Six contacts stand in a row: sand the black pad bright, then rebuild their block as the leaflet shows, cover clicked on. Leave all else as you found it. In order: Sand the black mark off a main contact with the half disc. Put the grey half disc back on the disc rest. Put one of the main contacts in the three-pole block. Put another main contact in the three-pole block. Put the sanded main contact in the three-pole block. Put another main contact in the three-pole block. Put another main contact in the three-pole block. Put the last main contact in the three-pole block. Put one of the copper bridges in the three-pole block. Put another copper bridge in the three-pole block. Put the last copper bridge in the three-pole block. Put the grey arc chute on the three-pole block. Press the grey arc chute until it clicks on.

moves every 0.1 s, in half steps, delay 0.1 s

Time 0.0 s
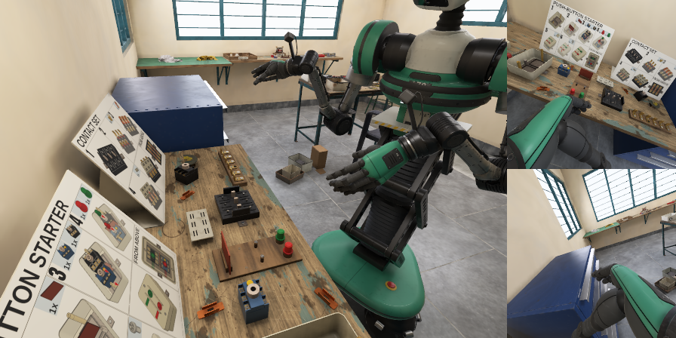C530 R503554518414551502496489599096t515488623i521606624m504606625r487607622l472604602e593598521 L561584398454559567569477568096t515512623i521394624m504394625r487393622l472396602e672592403

hold
B502500499
B506500495
B511499491
B517499486
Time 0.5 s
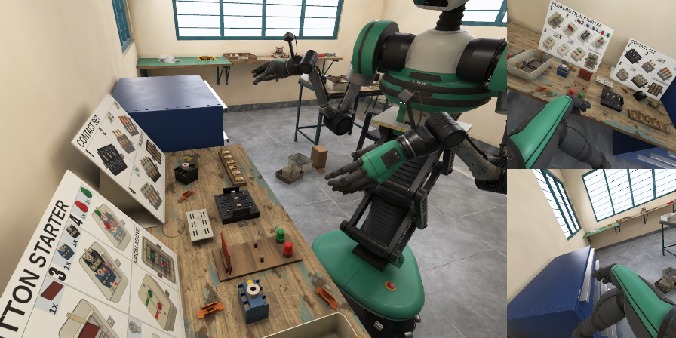C530 R503554519414551502497489599096t515488623i521606624m504606625r487607622l472604602e593598521 L559584398454559567570477568096t515512623i521394624m504394625r487393622l472396602e671592403

B523498482
B529498477
B533497474
B536497471
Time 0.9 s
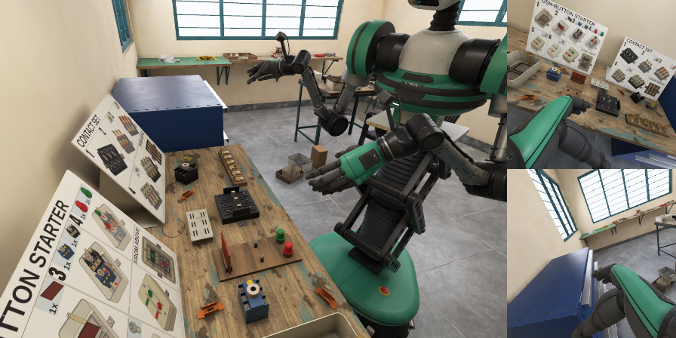C530 R497554521414551507502489599096t515488623i521606624m504606625r487607622l472604602e587598519 L546584397458559570574477564096t515512623i521394624m504394625r487393622l472396602e660592396

B539497468
B542497466
B544496464
B544496464
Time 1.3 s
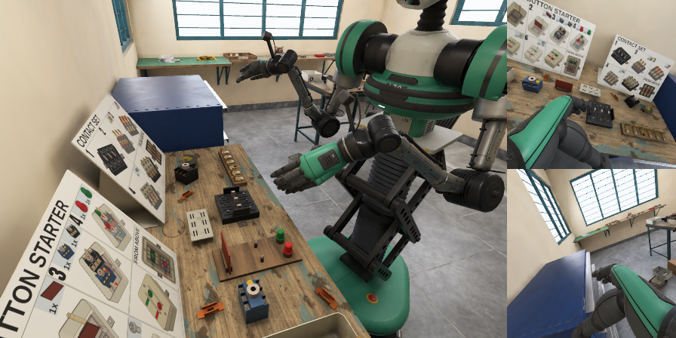C530 R488554526415551515512489599096t515488623i521606624m504606625r487607622l472604602e578598515 L525584397465559573579477556096t515512623i521394624m504394625r487393622l472396602e639592386

L498500501 B544496464
B544496465
B543497466
B540497468
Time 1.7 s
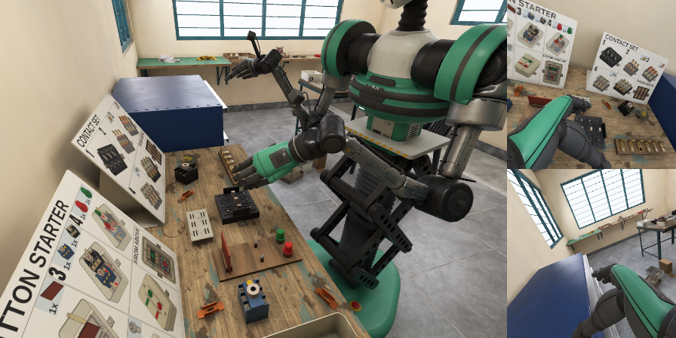C530 R478554532417551524522489597096t515488623i521606624m504606625r487607622l472604602e567598511 L501584400473559576585477548096t515512623i521394624m504394625r487393622l472396602e613592377

B537497470
B533497473
B529498477
B524498481
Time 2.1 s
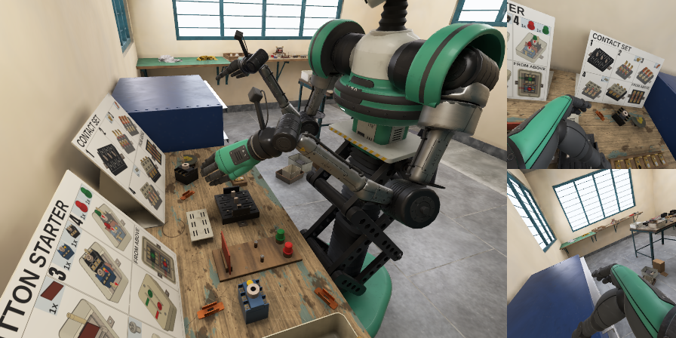C530 R470555537420551531530489595096t515488623i521606624m504606625r487607622l472604602e557598509 L482584404480559579589477540096t515512623i521394624m504394625r487393622l472396602e591592372

B518499485
B512499489
B507500494
hold
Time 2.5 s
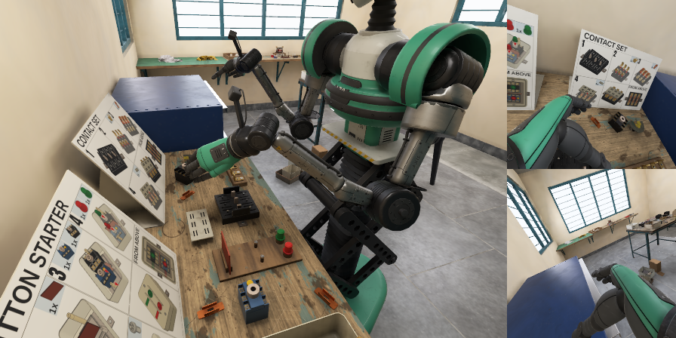C530 R467555540421551535534489593096t515488623i521606624m504606625r487607622l472604602e552598509 L474584407483559579590477537096t515512623i521394624m504394625r487393622l472396602e580592370

hold
hold
hold
hold
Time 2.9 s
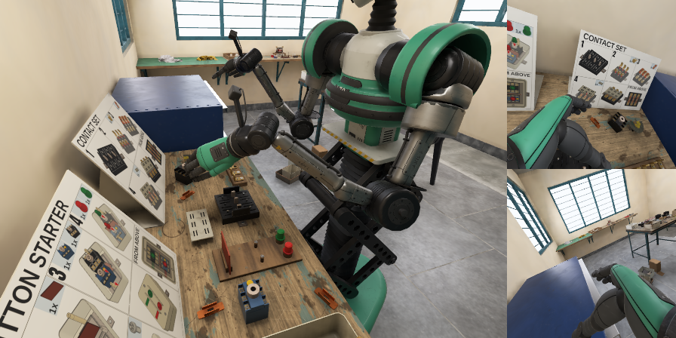C530 R468554540421551535534489593096t515488623i521606624m504606625r487607622l472604602e551598509 L474584407483559579590477537096t515512623i521394624m504394625r487393622l472396602e579592369

hold
Rr500499500
Ri501500500m501500500r500480501l501492504
Ri502500500m502500500r501448487l503463506
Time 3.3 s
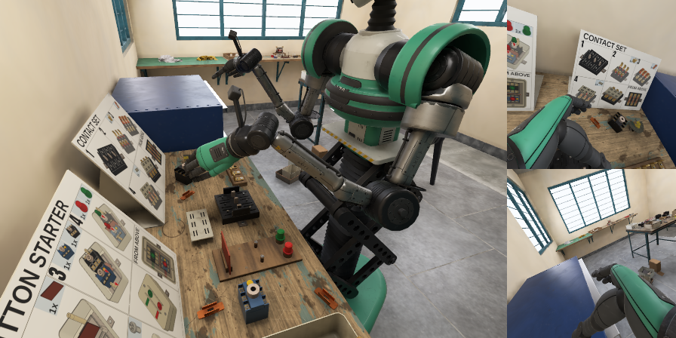C530 R467555540421551535534489593096t515488623i521606624m504606625r487606622l472604602e551598509 L474584407483559579590477537096t515512623i521394624m504394625r487393622l472396602e579592369

Rr502437457l507439486
Ri502500500r502457447l506445457
Rr502485460l505472453
Rr501498486l501496471
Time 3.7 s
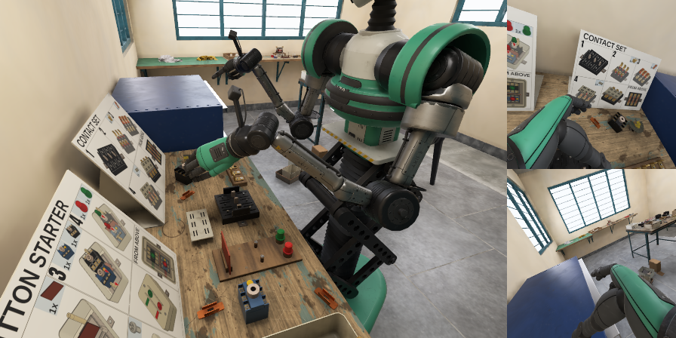C530 R467555540421551535534489593096t515488623i523605624m506606625r489540576l479539578e551598509 L474584407483559579590477537096t515512623i521394624m504394625r487393622l472396602e579592369

Rr500500498l500501491
R499500496502498499500t500502501i500494501m500497500r500500497l500501497 L503500497
R487500479509490494500t500508501i500489501m500492500l500500498e503498518 L515500479495502504500
R474500457517478489500t500511501i500486501m500488500e503494533 L532502455488504509500
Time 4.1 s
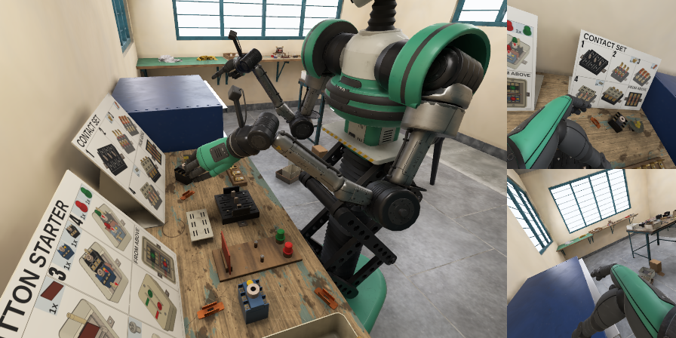C530 R467555539421551534533488594096t515489623i524602625m506605625r490540568l479539560e552598509 L474584406483559579590477536096t515512623i521394624m504394625r487393622l472396602e579592369

R458502428528462484500t500512501i500488500m500488500e505492539 L549502429473510519500
R448504409537450479500t500512500i500489500m500488500e503492540 L563502410459518527500
R445510395542444477500t500512500i500489500m500488500e499490541 L570502401450522535500
R445516390545442478500t500512500i500489500m501488500e496486545 L574502399446524537500
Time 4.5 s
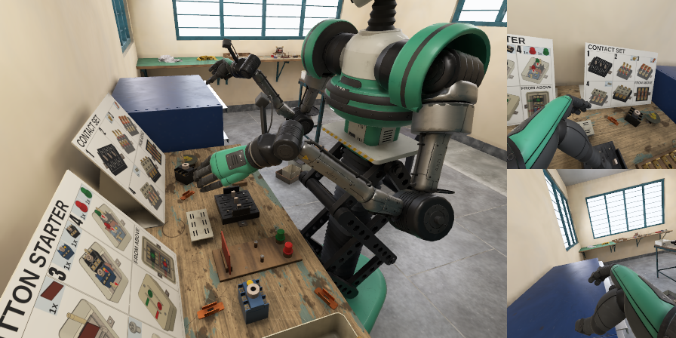C530 R458555523420555523503465594069t515504625i524586626m506590625r490540567l479539559e552597516 L485585390479572566595499531096t515512623i521394624m504394625r487393622l472396602e591591360

R450528391547438477500t500512500i500489500m501488500e498484548 L575504401448524536500
R455538393548436479500t500511500i500488500m500488500e497480553 L574506399451524535500
R463554396546436480500t500510500i500487500m500488500e502476558 L574508399450524535500
R469568402546436481500t500509500i500494500m500488500e501470562 L573506402447524539500e607464504
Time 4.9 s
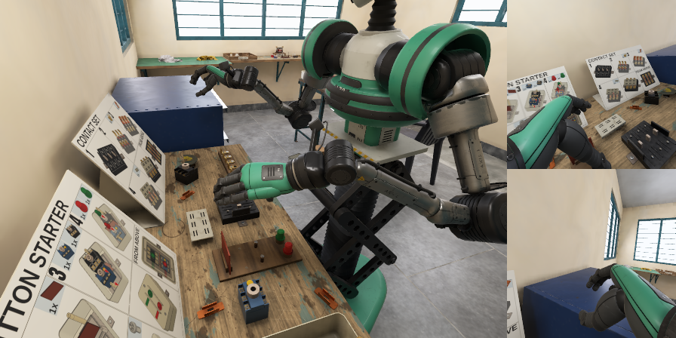C530 R447563500423563508458440568040t515518625i524571626m506574625r490540567l479539559e551593526 L501587367466585540594533509096t515512623i521394624m504394625r487393622l472396602e615584350

R480584413545434482500t500510500i500494500m500495500e506464569 L570508407450520535500e591476524
R492596426540434482500t500509500m500495500e508458572 L564510412458516530500e567490533
R503606443534436482500t501512497i499490498m499493498r500500498l500500499e511448575 L551508428471512520500e542496529
R513614462530440484500t500501500i500499500m500497500r500500499l501500500e511440575 L535506447485506510500
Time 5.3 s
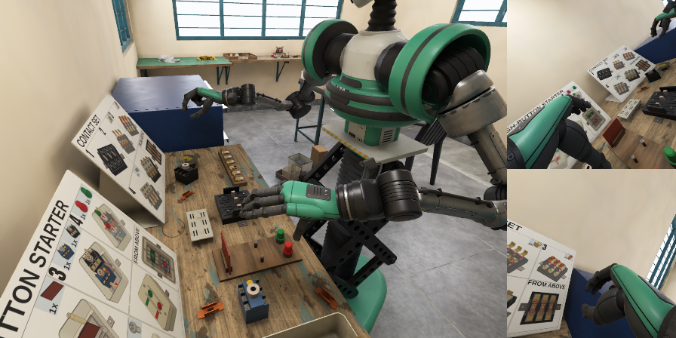C530 R444581482431572496429433521021t515529625i524564626m506566625r490540567l479539559e551586539 L514588347449585516583553482096t515512623i521394624m504394625r487393622l472396602e635579354

R523612487524446486500t500509497i499495498m500495498l501500500 L517504474
R527600509518452486500t499497501i500504501m500502501l500500501
R523576521511464489500
R517550521506478493500 L500500500
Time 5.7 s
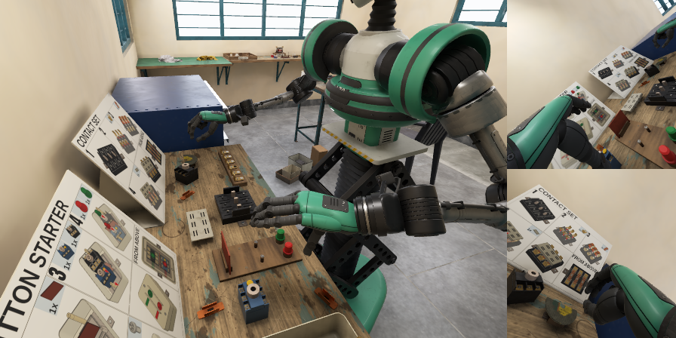C530 R449603480442580485422440482013t515534623i523561625m506562625r490540566l479539559e554574553 L517589342447584514581555478096t515512623i521394624m504394625r487393622l472396602e638579356

R510524513503488497500
R502508506501496497500
hold
hold
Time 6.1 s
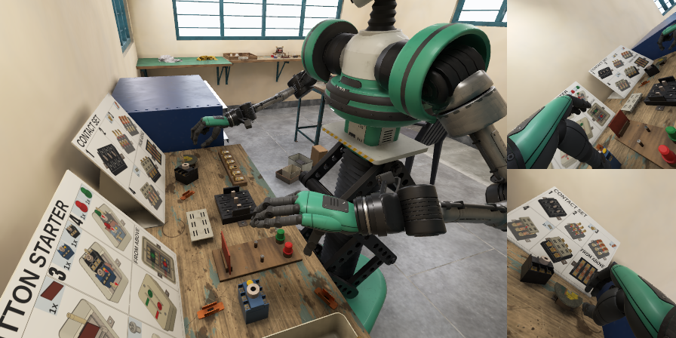C530 R451608482446582482422443475018t515531624i523563626m506564625r490540566l478539560e555569557 L518589342447584514581554478096t515512623i521394624m504394625r487393622l472396602e638579356

R500498500
L500498500
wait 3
R500510494499500507500
R499520487496500512500
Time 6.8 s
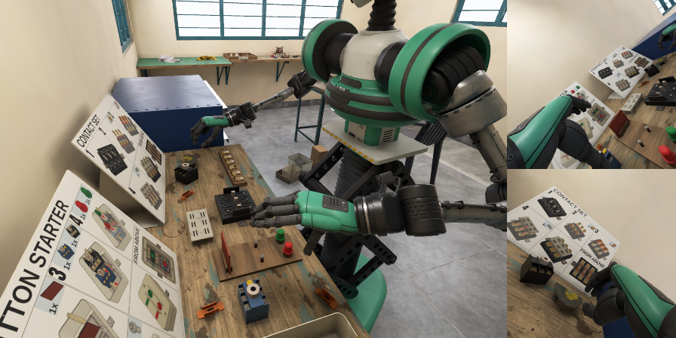C530 R451608482446582483422443475018t515531624i523563626m506564625r490540566l478539560e555569557 L517589342447584514581554478096t515512623i521394624m504394625r487393622l472396602e638579356

R499532481494498517500
R498536479493498520500
R498538479494498517500
R499534481497500514500
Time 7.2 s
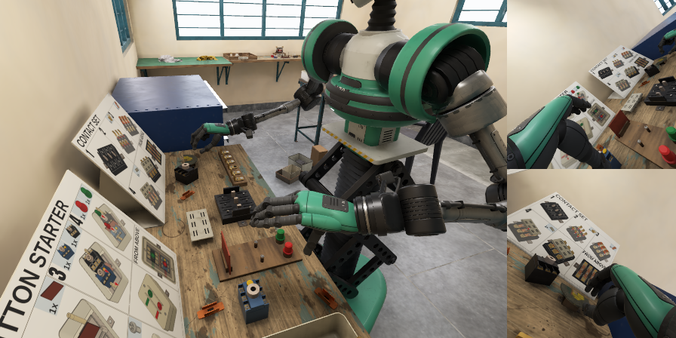C530 R450614479437575479429434477018t515531624i523564626m506564625r490540566l478539560e564582546 L517589342447584514581554478096t515512623i521394624m504394625r487393622l472396602e638579356

R497528486
R494522491499500503500
R489512494
R485504495
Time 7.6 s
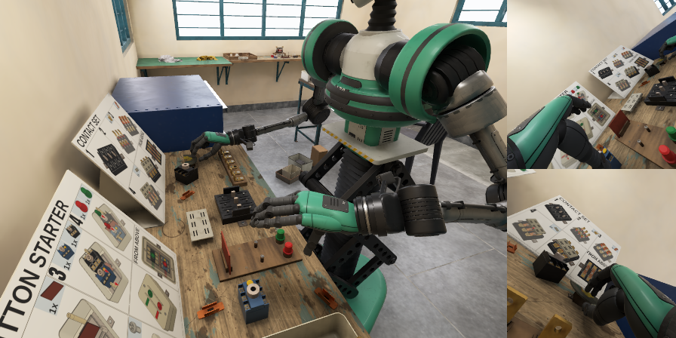C530 R450620476433571478433429477018t515531624i523563626m506564625r490540566l478539560e571591533 L517589342447584514581554479096t515512623i521394624m504394625r487393622l472396602e638579356

R485500495e479498506
R488500496e481496507
Re490498502
Rt500502500i500496500m500497500
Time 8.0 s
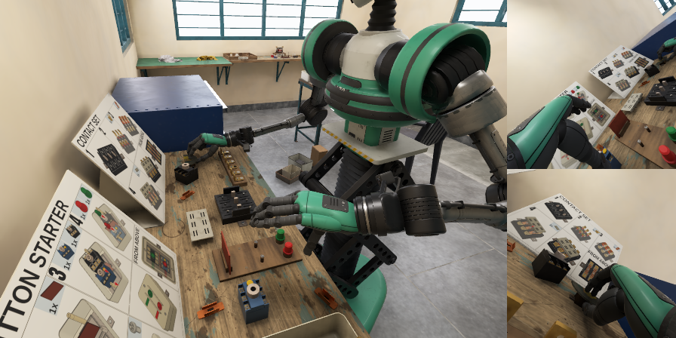C530 R447621474433570478433429477018t515531624i523563626m506564625r490540566l478539560e568592533 L517589342447584514581554478096t515512623i521394624m504394625r487393622l472396602e638579356

Rt500504500i500494500m500495500
R503500501t500504500i500494500m500495500
R503498501t500499500i500494500m500495500
R503498501t500503499i500497499m500498499
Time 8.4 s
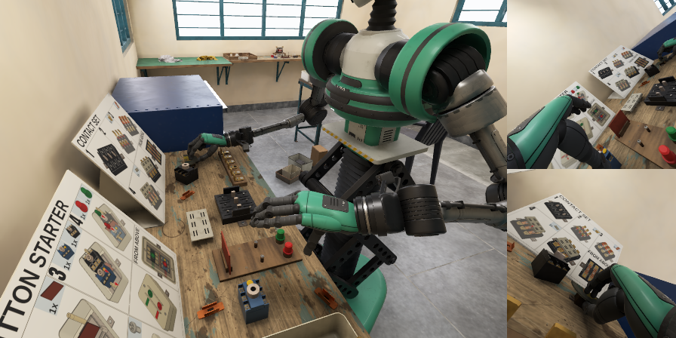C530 R447621475433570478433429477012t515532624i523559626m506560626r490540566l478539560e568591532 L517589342447584514581554478096t515512623i521394624m504394625r487393622l472396602e638579356

R503498501t501508498i499496498m500497498r500500499l500500498
R503496501t501511497i499496498m500496498r500500498
R500494500t501510497i499495498r500500497l501500497
R500494500i499494498m500495498r500500497
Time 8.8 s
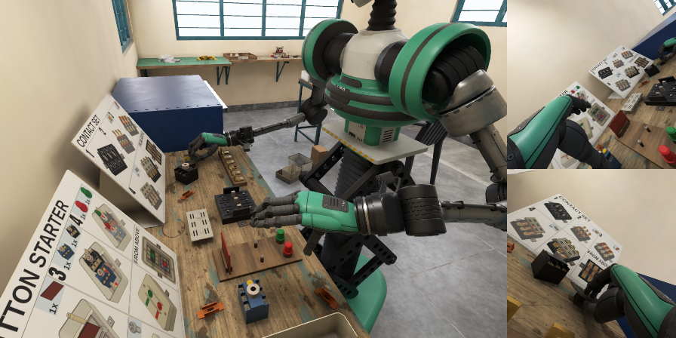C530 R447620475433570478433429477007t515536623i523557625m506558625r490540565l478539558e568591533 L517589342447584514581554479096t515512623i521394624m504394625r487393622l472396602e638579356

R500494500t501507498i499493498m500494497r500500497l501501498
R500494500t501507498r500501498l500501498
Rt501508498i499493498r500501498
R500498500t501509497i499493497m499495498r500501498l500501498
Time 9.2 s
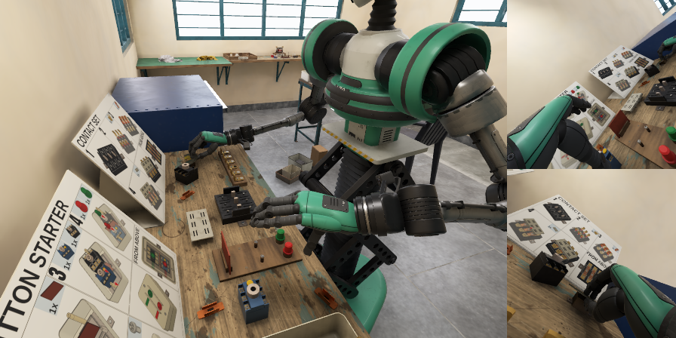C530 R447619475432570478433429478002t515539623i523555625m506556624r490540561l479540556e567590535 L517589342447584514581554479096t515512623i521394624m504394625r487393622l472396602e638579356

Rt501510497i499492497m499495498
R500500500t501511496i498491497m499494498r500501498l500501498
R500496500t501512496
R504474500502502495500t501514495i498491496m500493497r499501498
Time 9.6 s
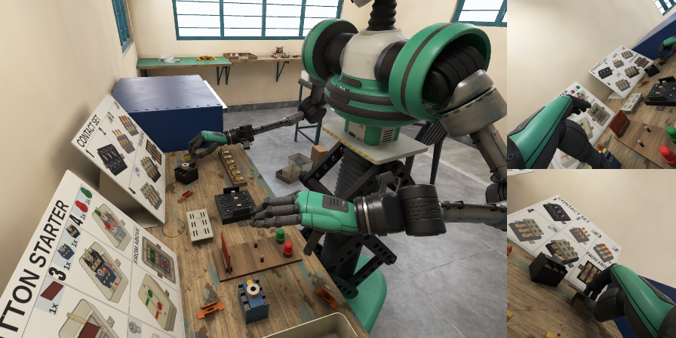C530 R447619475432570478433429478000t515539623i524554625m506555624r490541559l479541554e567590535 L517589342447584514581554479096t515512623i521394624m504394625r487393622l472396602e638579356

R517450500504506488500t501515494i498490496m500493497
R549442498510516470500t501516494i498489495m500492496l500500499e457436582
R581446493516526453500m500491496e455444561
R602452476515530440500t502516493i498489495e450480516
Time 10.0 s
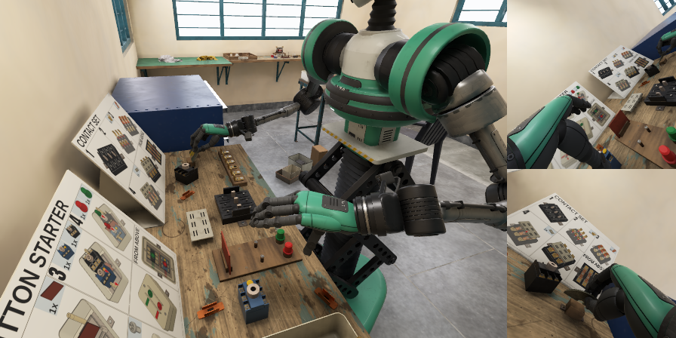C530 R451610475438577484426436480000t515541622i523553625m506554624r490542558l478541553e561582546 L517589342447584514581554478096t515512623i521394624m504394625r487393622l472396602e638579356

R604450463513534436500t502517493i497488495m499489495r500501499e454536450
R601462462510534438500t502519492i497487495m498489494e460566411
R598476469504530440500e466562404
R576500480502522452500e480542428
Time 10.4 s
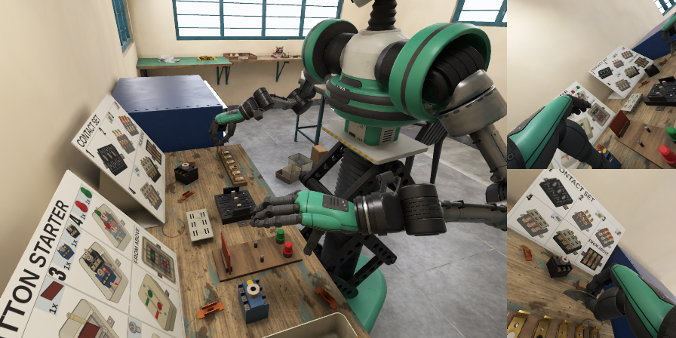C530 R474602470475597502403475497000t515541622i524553625m506554625r490543557l478541552e552585541 L517589342447584514581554478096t515512623i521394624m504394625r487393622l472396602e638579356

R549516489500514468500e495522457
R523516497500508483500
R508508499
hold
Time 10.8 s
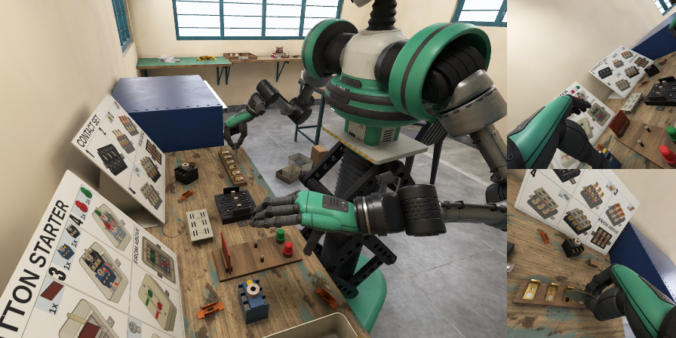C530 R487604467500600504400500508000t515541623i524552625m505554624r490543557l478541552e551591531 L517589342447584514581554478096t515512623i521394624m504394625r487393622l472396602e638579356

hold
hold
hold
hold
R501510497501506508500
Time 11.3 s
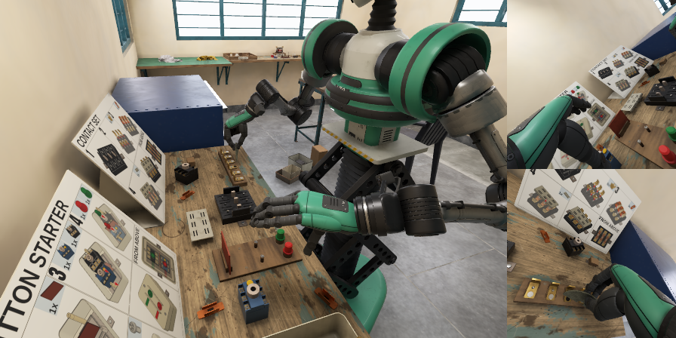C530 R487604467501600504400500508000t515541623i524552625m505554624r490543557l478541552e551591531 L517589342447584514581554479096t515512623i521394624m504394625r487393622l472396602e638579356

R502520495502512516500
R501524493500512517500
R502522495502510514500
R501520497501506508500
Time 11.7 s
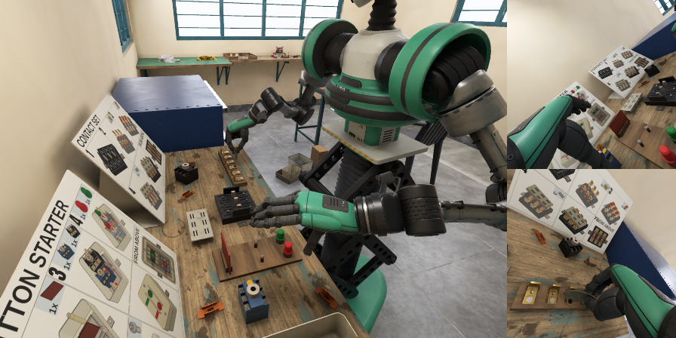C530 R487608466491599505402490515000t515541623i524552625m505554624r490543557l478541552e553591531 L517589342447584514581554479096t515512623i521394624m504394625r487393622l472396602e638579356

R499518498t503519492i496487494m501488494r500500499l500501499
R500510500
hold
hold
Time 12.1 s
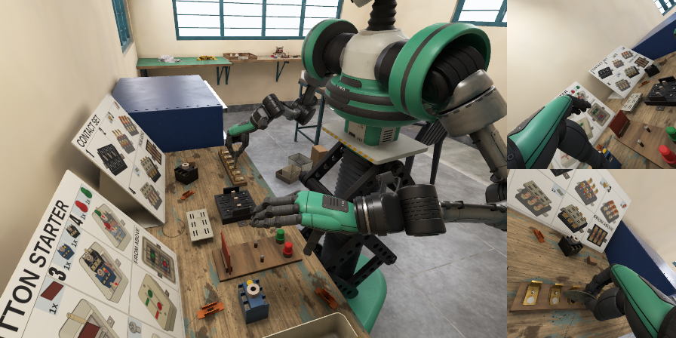C530 R487611466489599506402488517000t515541623i524552625m508553625r490543556l478542551e555591531 L517589342447584514581554478096t515512623i521394624m504394625r487393622l472396602e638579356

Rm497490494
hold
R501502504
R501504508
R500504511m500489494
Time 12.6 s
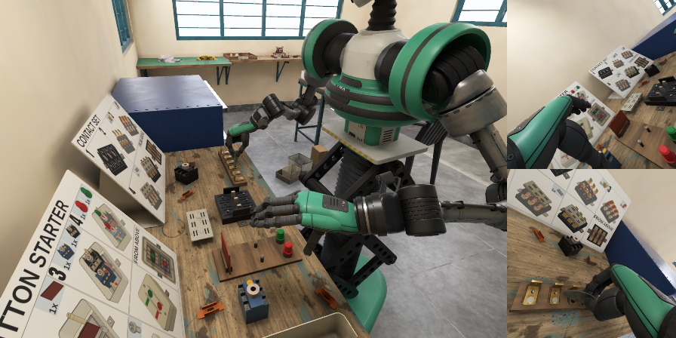C530 R487611466489599506402488517000t515541623i524552625m505553625r490543556l478542551e555591532 L517589342447584514581554479096t515512623i521394624m504394625r487393622l472396602e638579356

R501504508
R499504498
R498506486
R497504477
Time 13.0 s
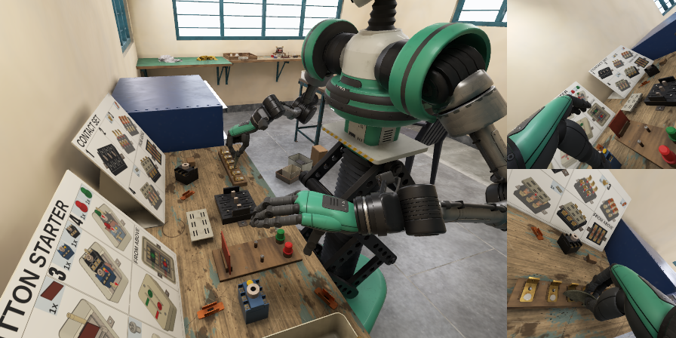C530 R487612467489599506402488517000t515541623i524552625m504553625r490543556l478542551e556591533 L517589342447584514581554478096t515512623i521394624m504394625r487393622l472396602e638579356

R498504479
R500504494
R503504512i496486493m501488493
R503504523
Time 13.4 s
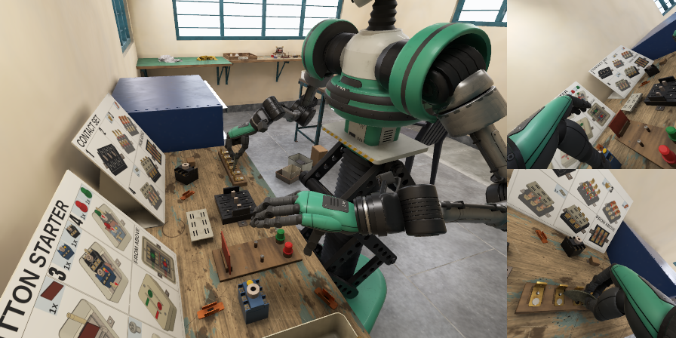C530 R486612464489599506402488517000t515541623i524552625m504553625r490543556l478542551e555592530 L517589342447584514581554479096t515512623i521394624m504394625r487393622l472396602e638579356

R503504523
R500504506
R500504489
R498506479
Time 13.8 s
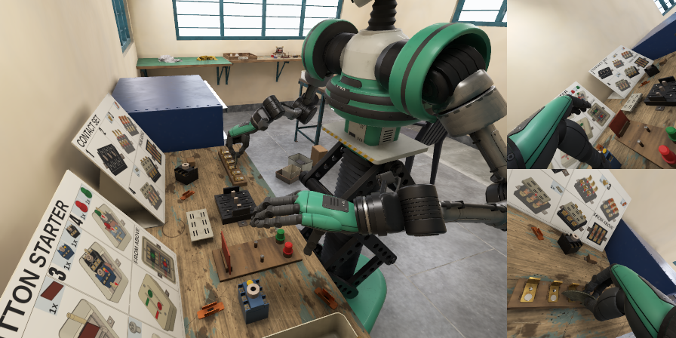C530 R487613467488599505402488517000t515540623i526550624m504553624r490543556l478542551e557591533 L518589342447584514581554478096t515512623i521394624m504394625r487393622l472396602e638579356

R497506477
R500506494
R503506512
R503504523
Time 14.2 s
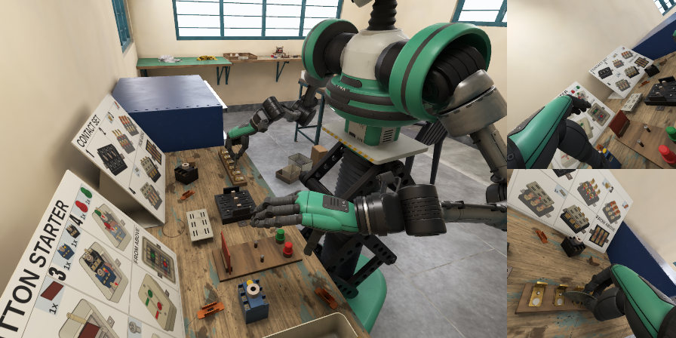C530 R486613464488599506402488517000t515540623i526550624m504553624r490543556l478542551e555592530 L518589342447584514581554479096t515512623i521394624m504394625r487393622l472396602e638579356

R503504523t503521491i494487493
R500504506
R500504489
R498506479
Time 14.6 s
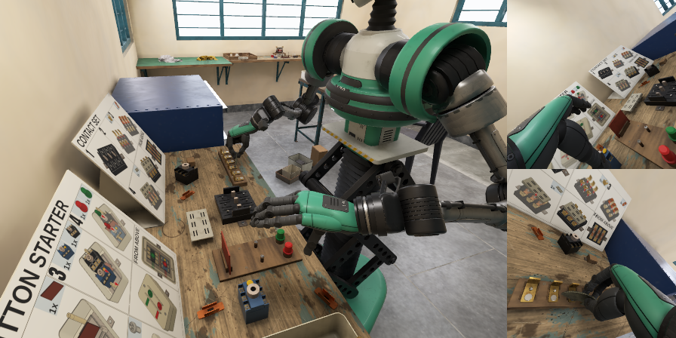C530 R487613467488599505402488517000t515540623i527549624m504553624r490543556l478542551e557591533 L518589342447584514581554478096t515512623i521394624m504394625r487393622l472396602e638579356

R497506477i493487493
R500506494
R503506512
R503504523t507521491i501490496
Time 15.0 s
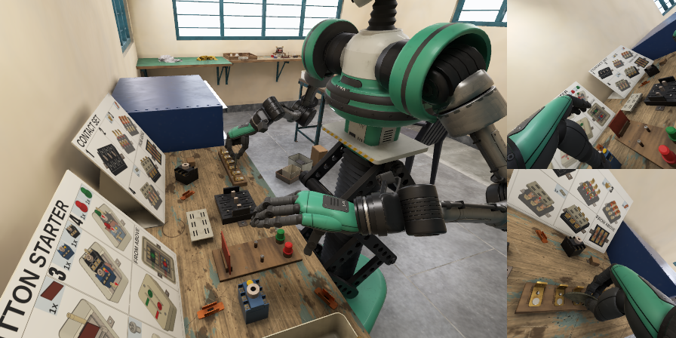C530 R487613464488599506402488517000t512540623i520551624m504553624r490543556l478542551e556592530 L518589342447584514581554479096t515512623i521394624m504394625r487393622l472396602e638579356

R503502523i503492497
R500504506i502490496
R497506488t504521491i498487494
R497506477
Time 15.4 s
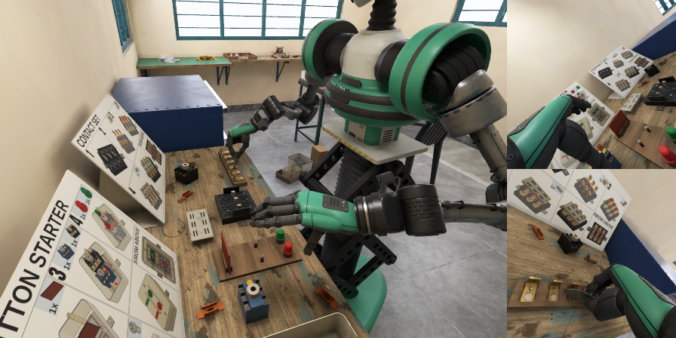C530 R487613467488599505402488517000t514540623i523552625m504552624r490543556l478542551e557591533 L518589342447584514581554478096t515512623i521394624m504394625r487393622l472396602e638579356

R498506479
R500506494
R503504512
R503504523
